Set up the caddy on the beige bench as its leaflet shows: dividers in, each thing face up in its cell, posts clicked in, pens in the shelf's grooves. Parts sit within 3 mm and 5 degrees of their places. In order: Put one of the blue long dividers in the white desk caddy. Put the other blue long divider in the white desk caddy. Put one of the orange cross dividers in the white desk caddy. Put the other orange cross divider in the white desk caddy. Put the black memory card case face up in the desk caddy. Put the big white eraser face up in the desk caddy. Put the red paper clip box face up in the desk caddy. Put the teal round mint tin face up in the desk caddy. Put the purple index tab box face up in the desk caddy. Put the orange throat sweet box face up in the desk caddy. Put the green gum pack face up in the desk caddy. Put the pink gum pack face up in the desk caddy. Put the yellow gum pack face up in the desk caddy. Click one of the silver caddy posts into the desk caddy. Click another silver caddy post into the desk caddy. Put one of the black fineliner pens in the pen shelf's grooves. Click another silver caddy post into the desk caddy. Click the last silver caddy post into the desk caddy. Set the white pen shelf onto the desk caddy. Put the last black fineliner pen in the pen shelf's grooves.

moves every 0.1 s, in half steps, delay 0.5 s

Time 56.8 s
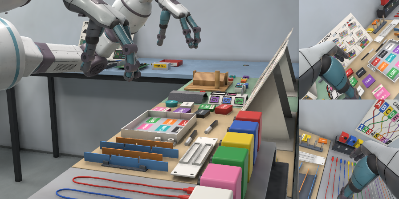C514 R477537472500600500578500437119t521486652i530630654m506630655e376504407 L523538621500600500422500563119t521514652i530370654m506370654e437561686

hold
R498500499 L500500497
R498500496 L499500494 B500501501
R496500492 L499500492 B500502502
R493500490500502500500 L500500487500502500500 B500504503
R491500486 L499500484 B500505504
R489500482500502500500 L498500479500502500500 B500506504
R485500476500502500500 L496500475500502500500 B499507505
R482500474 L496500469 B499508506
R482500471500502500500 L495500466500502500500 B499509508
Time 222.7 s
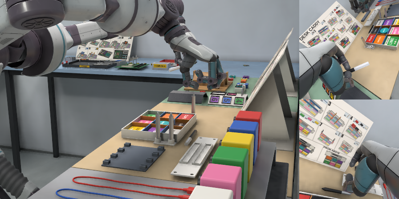C514 R538567546504600498585495447013t524535633i526581635m509555593e439500475 L533565647499600501443499582000t524455633i528431635m509444580e451532756

R506500388500516500500e464510468
R506500388499516502500e467512470
R506498388500514500500e469508474
R505502386500514500500
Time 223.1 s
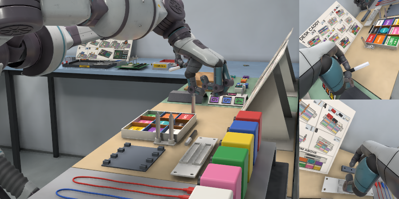C514 R539567523503600497579496438013t524535633i526581635m509555593e430502465 L533565647499600501443499582000t524455633i528431635m509444580e451532756

R505508386500514500500
R506526402500514500500e482520481
R505550426500510500500
R502562457497506500500
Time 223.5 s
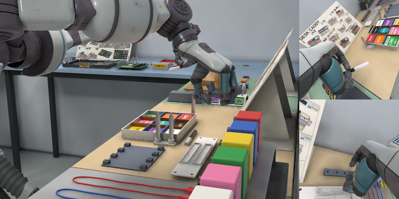C514 R540567500502600497572497430013t524535633i526581635m509555593e422505458 L533565647499600501443499582000t524455633i528431635m509444580e451532756

R502554481
R501534496
hold
R499502502
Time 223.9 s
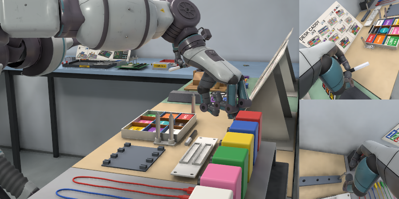C514 R541570479502600498565498424013t524535633i526581635m509555593e416508453 L533565647499600501443499582000t524455633i528431635m509444580e451532756

hold
hold
R504510501501500498500
R506520502503500500500e508504503
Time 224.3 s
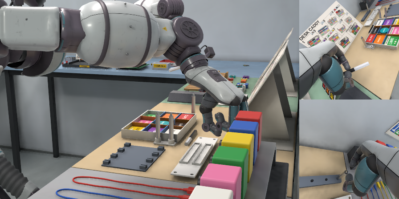C514 R541579475501600497564497423013t524535633i526581635m509555593e416513452 L533565647499600501443499582000t524455633i528431635m509444580e451532756

R504532501e506506502
R502536501
R500534500
R500522500
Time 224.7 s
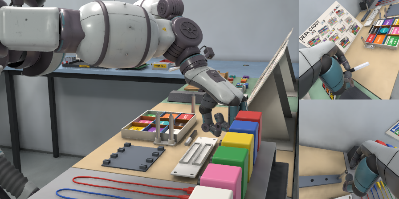C514 R541579475502600497564497423013t524535633i526581635m509555593e416513452 L533565647499600501443499582000t524455633i528431635m509444580e451532756

R500510500
Lt501497500i501504498m500501501
hold
hold
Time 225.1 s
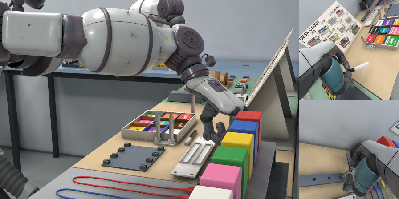C514 R542586475502600498564498423013t524535633i526581635m509555593e417515452 L533565647499600501443499582000t524455633i528431635m509444580e451532756

Rt500503500i500497500 L505496514
Rt500504500i501495500 L510492530
L519486554498500499500
Rt500503500i501495500 L525482574
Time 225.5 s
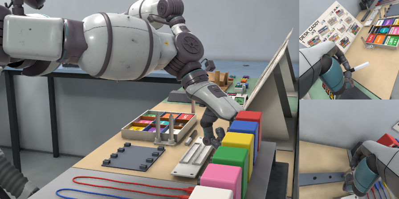C514 R542588475502600498564497423013t524535633i526581635m509555593e418516452 L533565647499600501443499582000t524455633i528431636m509445580e451532756

Ri500495500 L529486584
Ri500495500 L527492580t500496498i500505497m500499499
Rt500503500i500495500 L519510554t500495497i500506496
Rt500504500i501495500 L511524526t500494497i501507496m500499498
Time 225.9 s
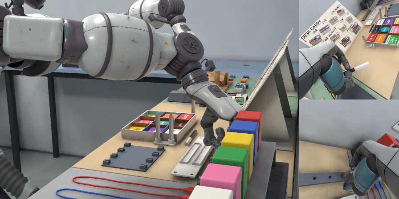C514 R542588475502600498564497423008t524538633i526578635m509555593e418516451 L534564650500600501443499582000t525455634i528431636m509445581e450532756

Rt500500499i500499500 L502522507t500495498i501506497
Rt500502498i500498498m500500499 Lt500497499i501504498
Rt501505497i501495497m500499496
R500498500t501508496i501493496 Lm500500501
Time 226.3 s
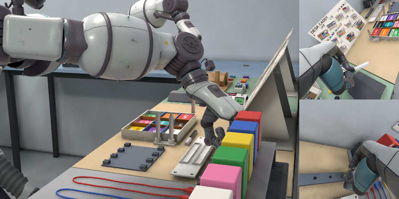C514 R542588476502600498564497423003t524540634i527572635m509555593e418516452 L540562666500600500443500582000t525455634i527431636m509445580e445536759

R500488500m500500496
R500476500t501508497i501493497m500500496
R500464500m500500496
R499456504m500500496
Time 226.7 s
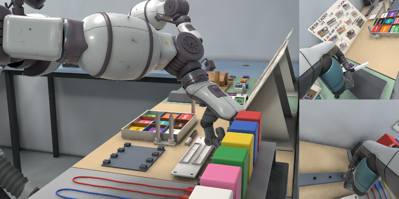C514 R542588475502600498564497423002t524541633i527571635m509555592e418516451 L541565668500600500443500582000t524455634i527431636m509444579e443538760

R498452526m500500496e503472510
R492454554e511470516
R488470586m500500496e519470522
R487488605e528478526
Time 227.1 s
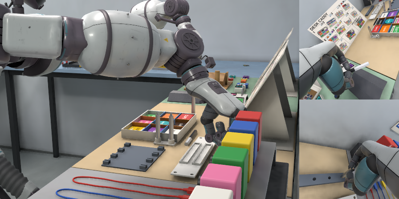C514 R542585475502600498564497423000t524542632i527570635m509554587e417516451 L541565668500600501443499582000t524455634i528431636m509444580e443537760

R487498615e537486530
R486500616m500501498e543484537
R486502616e546482542
R486502616 L500500500
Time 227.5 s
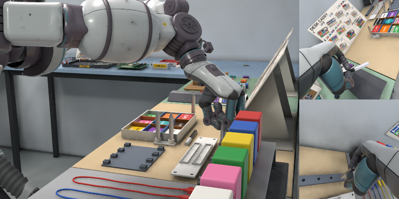C514 R541576482502600498563497423000t524542632i527570635m509554582e418511453 L541565668500600501443499582000t524455634i528431636m509444580e443537760

R486498616
R484500615e549488549
R484500615e549484554
R484500615e552484561
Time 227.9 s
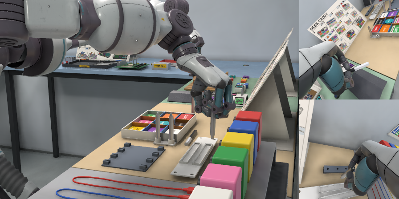C514 R538575505502600498564497423000t524542632i527570635m509555579e425508459 L541565668500600501443499582000t524455634i528431636m509444580e444538760

R486500616e552488564
R486500616e551490565
R486500616e550490570
R485500614e549492574
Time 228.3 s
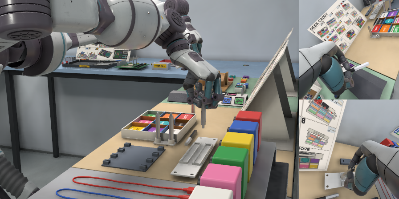C514 R535575528502600498563497423000t524542632i527570635m509555579e434505468 L541565668500600501443499582000t524455634i528431636m509444580e444537760

R484500615e549494579
R484500615e546494582
R486498616e544494585
R486502612e541498585
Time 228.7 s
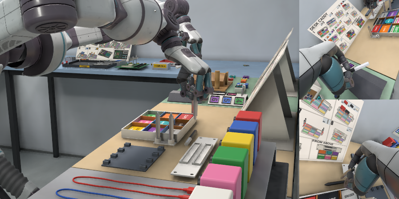C514 R532575552502600498563497423000t524542632i527570635m509555579e445502480 L541565668500600501443499582000t524455634i528431636m509444580e444537760

R486512602e537506580
R488524586502498501500e531512568
R492534554
R498534523
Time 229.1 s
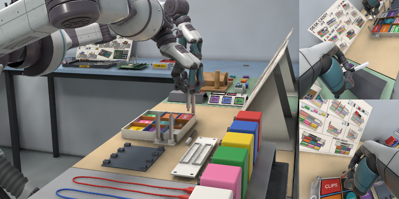C514 R529575575502600498563497423000t524542632i527570635m509555579e455501496 L541565668500600501443499582000t524455634i528431636m509444580e444537760

R499524502
hold
hold
hold
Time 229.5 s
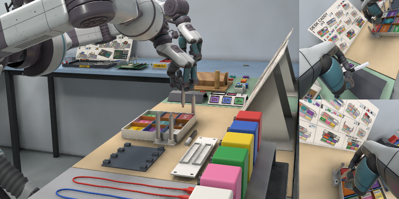C514 R527578595502600498564497423000t524542632i527570635m509555579e463501512 L541565668500600501443499582000t524455634i528431636m509444580e444537760

hold
R498506499497500498500
R497512498494500495500
R496516499494500495500
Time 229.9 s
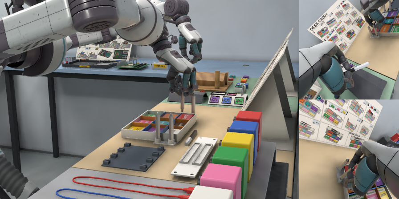C514 R527582596502600498564498423000t524542632i527570635m509555579e464504514 L541565668500600501443499582000t524455634i528431636m509444580e444538760

R497514500
R500514500
R501514498
hold
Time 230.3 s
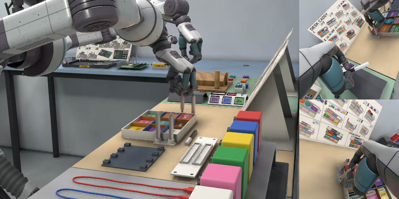C514 R526584596503600497564495423000t524542632i527570635m509555579e465504515 L541565668500600501443499582000t524455634i528431636m509444580e443538760

R500504500
hold
Rt502507498i502492496
hold
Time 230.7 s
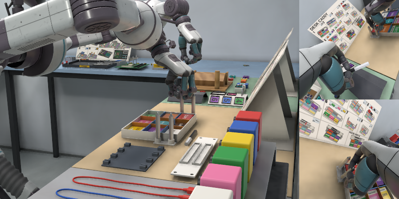C514 R526586596504600495564493423000t524542632i527570635m509555579e465505516 L541565668500600501443499582000t524455634i528431636m509444580e443538760

Rt502511496i502489494
R500500500t502512495i502488493
R500502500t502513495i502487493
hold
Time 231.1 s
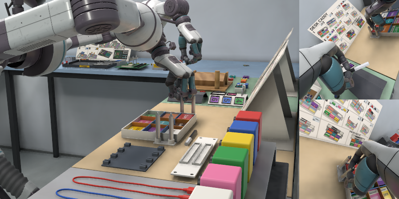C514 R526587596504600495564494423000t524542632i527570635m509555579e465506516 L541565668500600501443499582000t524455634i528431636m509444580e444538760

R500506500
R500510500t502512495
R500516500
R500522500
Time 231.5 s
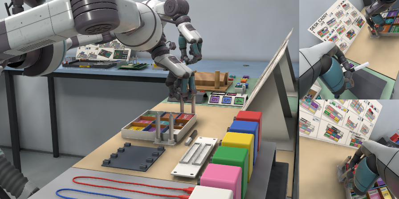C514 R526587595504600495564494423000t524543633i527570635m509555579e465506516 L541565668500600501443499582000t524455634i528431636m509444580e444538760

R500524500
hold
hold
R500514500e500498503
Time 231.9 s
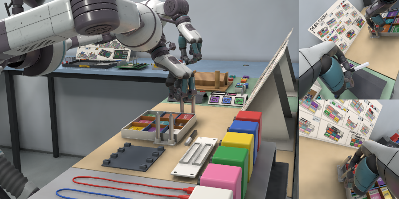C514 R526587595505600495564493423000t524543633i527570635m509555579e466506516 L541565668500600501443500582000t524455634i528431636m509444580e444537760

R500504500
R502496501
R500490503
R499490502t502513494
hold
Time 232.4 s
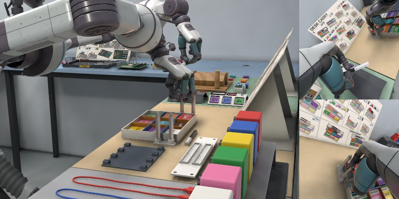C514 R526588595505600495564493423000t524543632i527570634m509555579e466507515 L540565668500600501443500582000t524455634i528431636m509444580e444537760

R500492500
hold
hold
Rt501507497i501493497
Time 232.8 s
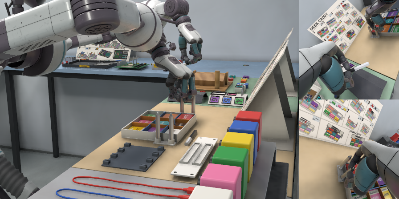C514 R526587595504600495564494423000t524543633i527570635m509555579e465506516 L541565668500600501443499582000t524455634i528431636m509444580e443537760

Rt500501500i500499500
Rt500499500i500501500
hold
Rt500499499i500501499
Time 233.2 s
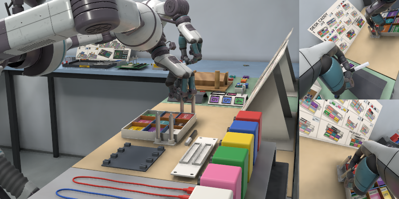C514 R526587595504600495564494423000t524543633i527570636m509555579e465506516 L541565668500600501443499582000t524455634i528431636m509444580e443537760

Ri500501499
Rt500495500i499505499m500500501
Rt501491500i499511499m500499507
Rt501493500i499509500
Rt500498500i499505500m500501509
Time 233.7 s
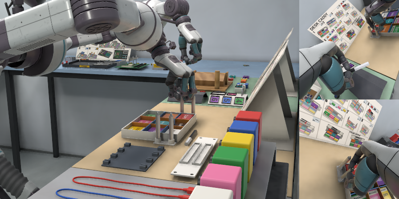C514 R526586595504600495564493423002t524541634i527572636m509555579e465505516 L541565668500600501443499582000t524455634i528431636m509444580e443537760

Rm500500507
Rt500502500m500500507
R500492500
R500478500
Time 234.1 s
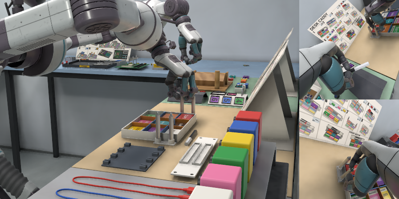C514 R526586595504600495564493423012t524535633i526579635m509554582e465505516 L541565668500600501443499582000t524455634i528431636m509444580e443537760

R500458500
R500438500e487464500
R499434502e484458501
R499446502
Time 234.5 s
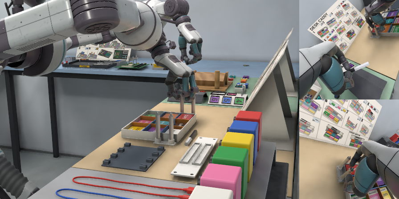C514 R526586595504600495564494423013t524535633i526582635m509554591e465505516 L541565668500600501443499582000t524455634i528431636m509444580e443537760

R499472502
R503488500
hold
R500500500
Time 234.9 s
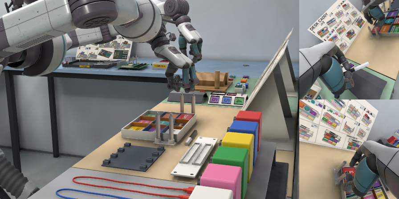C514 R526577595504600495564493423013t524535633i526582635m509554593e464502515 L541565668500600501443499582000t524455634i528431636m509444580e443537760

hold
hold
Rt500497504i500505507m499500505
Rt500484515i500520517m498506527
